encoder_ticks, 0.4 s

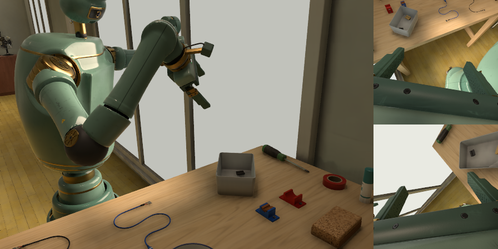R joints 60 50 -12 115 -131 113 12, 520 -249 297, 46 57 -69, 10 -80 -59, 110. L joints 91 47 -52 125 -95 83 -36, 404 60 327, 5 -75 -65, -100 0 -8, 110. Torso joints 262. Camera 515 -1054 468, -5 94 -33, 100 4 -4
2731,2616,1910,3356,558,3333,2186,110,3083,2585,1459,3469,963,2995,1633,110,262

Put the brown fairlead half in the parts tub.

2865,2575,1606,3189,460,3268,2364,110,3081,2586,1459,3469,964,2994,1632,110,262
